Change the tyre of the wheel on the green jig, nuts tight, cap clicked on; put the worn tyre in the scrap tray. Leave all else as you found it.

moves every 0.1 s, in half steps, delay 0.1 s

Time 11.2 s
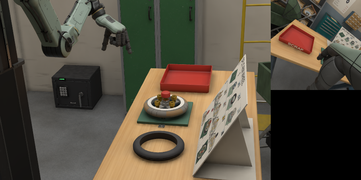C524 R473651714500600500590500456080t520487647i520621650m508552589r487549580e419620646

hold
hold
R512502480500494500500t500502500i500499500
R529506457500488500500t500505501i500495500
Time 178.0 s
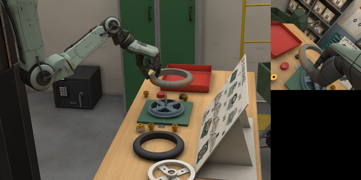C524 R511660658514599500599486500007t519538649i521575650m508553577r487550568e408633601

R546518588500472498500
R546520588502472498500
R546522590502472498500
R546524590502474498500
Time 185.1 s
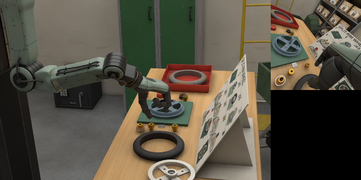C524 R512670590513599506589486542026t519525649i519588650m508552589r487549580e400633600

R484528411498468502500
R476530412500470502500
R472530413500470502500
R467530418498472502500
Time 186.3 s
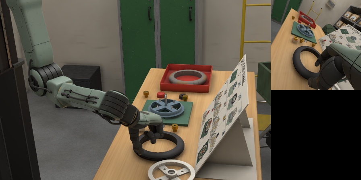C524 R502682556509599510566486574026t519525649i519588650m508552589r487549580e419631584

R488522510
R483534515
R488534512
R495526505
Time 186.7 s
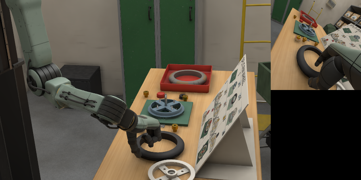C524 R499687558509599510566486574026t519525649i519588650m508552589r487549580e417632586

hold
R500504500
hold
hold
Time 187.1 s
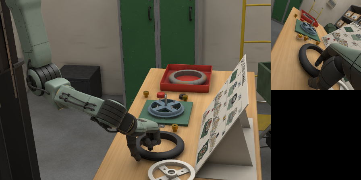C524 R499690558509599510566486574026t519525649i519588650m508552589r487549580e417632587

Rt500503500i500496500
Rt500505500i500493500
Rt500505500
Rt500505500i501493500
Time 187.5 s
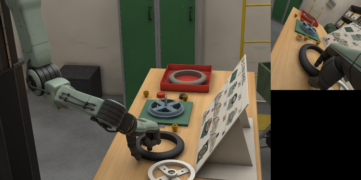C524 R499690558509599510566486574021t519528649i520584650m508552589r487549580e417632587

Rt500504500i501493500
Rt500504500i501493500
Rt500504500i501493500
Rt500505500i501493500
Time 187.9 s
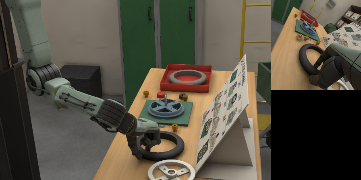C524 R499690558509599510566486574012t519533649i521576651m508553589r487549580e417632587

Rt500505500i501493500
Rt500502499i500496498
Rt501507498i501492497m500500498r500500498
Rt501512496i502488495m500500496r500500496
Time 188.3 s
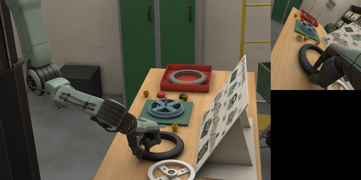C524 R499690558509599510566486574010t519534649i521573651m508553589r487549580e417632587

R500490500t501514496i502487496
R500468500500498500500i502487496m500500496r500500496
R503448507500496500500m500500496r500500497
R509436526500490500500m500500496r500500497
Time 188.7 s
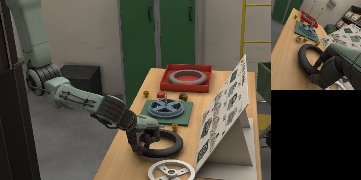C524 R499685558509599510565487575008t519536648i521573650m508553585r487549575e417632587

R517434550500484500500m500500496r500500497
R523438570502482500500
R527444583502480500500i502486496m500500496r500501497
R528448587502480500500
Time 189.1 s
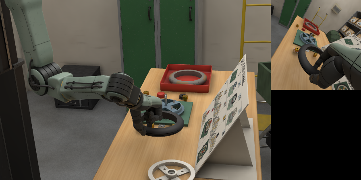C524 R503671571507599511556487582008t519536648i521573650m508553580r487549572e418632588

R530452589502482498500t502512497m500500497r500501497
R530454589502482498500m500501497r500501498
R529456591502482500500
R531460594502482500500r499502499
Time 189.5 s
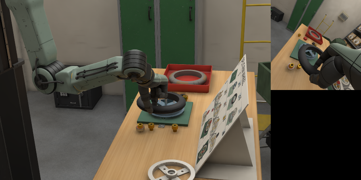C524 R509662588506599511545487588008t519536648i521573651m508553577r487550569e422631590

R531464595502482498500
R530470597504480499500
R529486591504480499500
R525522572502480500500
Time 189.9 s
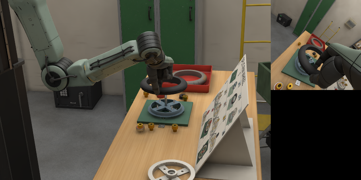C524 R516654611504599512530487594009t519536648i521573651m508554575r486552568e429630592

R517556548502484500500
R508576522502492498500
R501580504
R498572498
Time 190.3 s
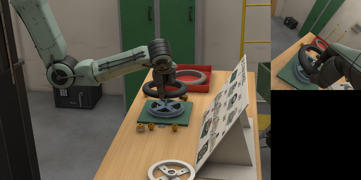C524 R519666620502599513521487597009t519536648i521573651m508554575r486552568e433629594

R498552498
R500526498
hold
R500500500
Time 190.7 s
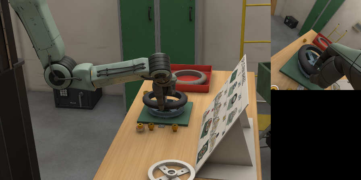C524 R519675620503599513521487597009t519536648i521573651m508554575r486552568e431630595

hold
R500504502
R501516506
R500526508502500500500
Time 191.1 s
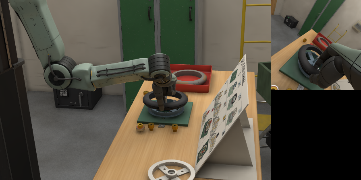C524 R519676620503599513521487597009t519536648i521573651m508554575r486552568e431630595

R501528506
R500524502
R500524500
R500522500
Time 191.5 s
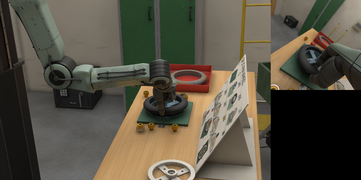C524 R519682621503599514521486597009t519535648i521572650m508554575r486552568e431630595

R500512502
hold
hold
Rt501508498i501493498
Rt500501500i500499500
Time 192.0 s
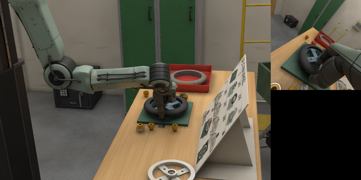C524 R519684621503599514522486597010t520534649i521571650m508554575r486552568e431630595

R500502502t500499500i500501500
hold
Rt500500499i500501500
Rt501500500i500501500
Rt500497500i499504500
Rt500493500i498510499m500500502r500498505
Rt500488500i498513500m500498509r500499506
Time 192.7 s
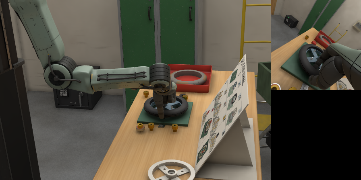C524 R519684622503599514521486597015t520530649i521575650m508554575r486552568e430630595

Rt500491500i499512500m500499506r500499506
Rt500497500m500499509r501499506
Rt500501500m500500506r501498505
Rt500503500m500500506r501498505
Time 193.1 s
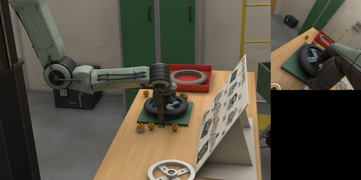C524 R519684622503599514521486597030t520521649i520588650m508552584r486550576e430630595

hold
R500492500m500500502
R500470498
R500450498500502500500
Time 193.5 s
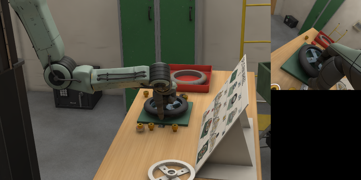C524 R519683622503599514522486597028t520524649i520589650m508552589r487548580e430630595

R501438496498508500500
R498442479498518502500
R499466443498536502500
R501490413498548502500
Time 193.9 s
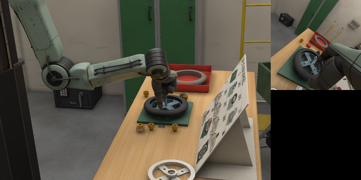C524 R519671618504599512532487594028t520524649i520589650m508552589r487548580e429630595

R499502400495550503500
R499508398495546503500
R501512398495542503500
R503514399495540503500
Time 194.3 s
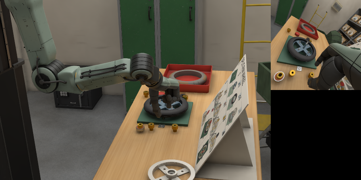C524 R519671596506599509563490577028t520524649i520589650m508552589r487548580e421632593

R501516398495540503500
R501516398495540503500
R501516398495540503500
R501518398495540503500
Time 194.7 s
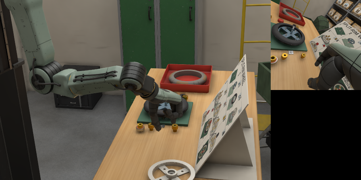C524 R519674574505600505583493555028t520524649i520589650m508552589r487548580e419632591

R501518398495540503500
R501518398497540504500
R501518398497542504500
R501518398497544504500
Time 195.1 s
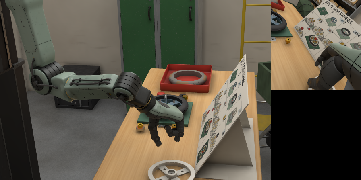C524 R519678552504600503596496528028t520524649i520589650m508552589r487548580e420632588

R501518398497546504500
R502518405497546504500
R502516425497544506500
R502510449497538504500
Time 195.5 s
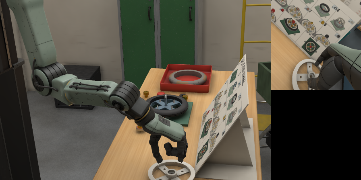C524 R520681531501600502600499494028t520524649i520589650m508552589r487548580e423631583

R501504474
hold
hold
hold
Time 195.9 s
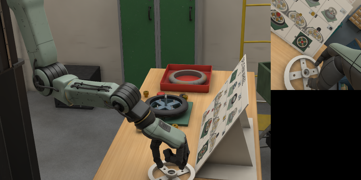C524 R520682527500600501598500482028t520524649i520589650m508552589r487548580e424630582

R502514511498506502500
R504528519498510502500
R502536519500512500500
R501536515500510500500
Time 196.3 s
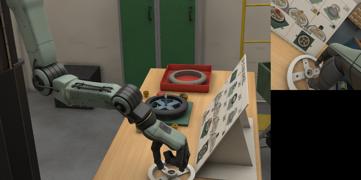C524 R520686529500600500597500477028t520524649i520589650m508552589r487548580e423631584

R500530508500508500500
R502518502
R500508500
R500502500
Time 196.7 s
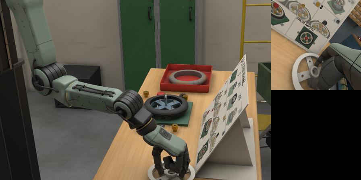C524 R520692530500600500596500472028t520524649i520589650m508552589r487548580e422631586

hold
hold
Rt500503500i500495500
Rt500505500i500494500
Ri500494500
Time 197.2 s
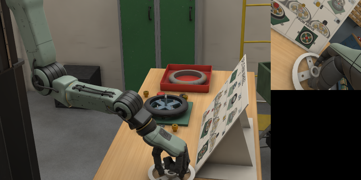C524 R520692531500600500596500472025t520525649i520587650m508552589r487548580e422631586

Rt500504500i501493500
Rt500504500i501494500
Ri500498500
Rt500505499i501494498
Rt501514497i502484496m500500497r500500497
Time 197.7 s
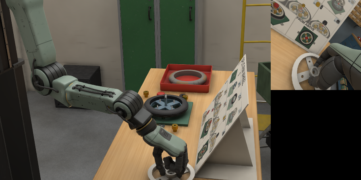C524 R520692530500600500596500472019t520529649i520581651m508552589r487548580e422631586

Rt502523493i504476492m500500496r500500496
Ri503478493
R500486502t501514497i502486496m500500496r500500496
R499462504t501510498i501490497m500500496
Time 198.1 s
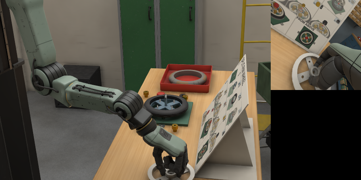C524 R520692530500600500596500472016t520530648i521579650m508552586r487548576e422631586

R501448527m500500496r500500497
R502446562t501512497i502488497m500500496r500500497
R501452588500498500500t501514497i502486497m500500496r500501497
R503460598t501517496i502483495r500501497
